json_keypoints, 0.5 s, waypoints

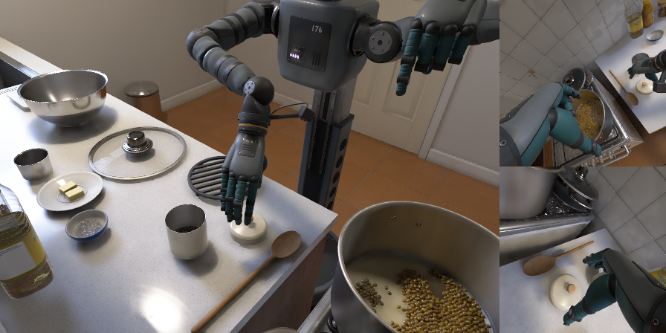R 503 142 939, 3 2 -100, 89 45 3, 96, tips 15 -12 123, 21 104 125, 4 107 125, -13 107 121, -27 101 104. L 368 346 1224, 0 0 -100, -100 0 0, 67, tips 15 9 124, 16 -102 125, 6 -44 75, -10 -40 67, -21 -39 60. Camera 914 475 1418, -62 -51 -59, -65 76 2
{"right": {"points": [499.6, 139.5, 1059.4, 451.1, 115.7, 937.6, 554.7, 167.7, 941.4], "thumb": [15.3, -12.3, 123.0], "index": [20.8, 104.1, 124.8], "middle": [3.7, 106.6, 125.0], "ring": [-12.9, 107.2, 121.2], "little": [-27.4, 101.1, 104.0]}, "left": {"points": [368.0, 346.3, 1344.3, 324.2, 346.2, 1224.4, 411.4, 346.2, 1224.3], "thumb": [15.2, 9.4, 123.7], "index": [15.6, -102.0, 124.7], "middle": [6.2, -43.6, 74.6], "ring": [-9.8, -40.0, 66.8], "little": [-21.2, -38.8, 60.2]}}

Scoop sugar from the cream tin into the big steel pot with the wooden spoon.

{"right": {"points": [494.5, 98.9, 1098.5, 442.5, 95.3, 975.8, 549.0, 140.5, 984.2], "thumb": [15.5, -12.7, 123.4], "index": [20.8, 106.1, 124.6], "middle": [3.6, 106.7, 125.8], "ring": [-13.0, 107.3, 121.2], "little": [-28.1, 104.3, 101.9]}, "left": {"points": [349.7, 319.5, 1235.2, 323.0, 319.1, 1115.3, 375.7, 319.2, 1115.1], "thumb": [15.4, -14.0, 108.6], "index": [16.2, -76.3, 107.7], "middle": [6.3, -43.5, 74.8], "ring": [-10.4, -39.9, 66.9], "little": [-21.0, -38.8, 60.2]}}
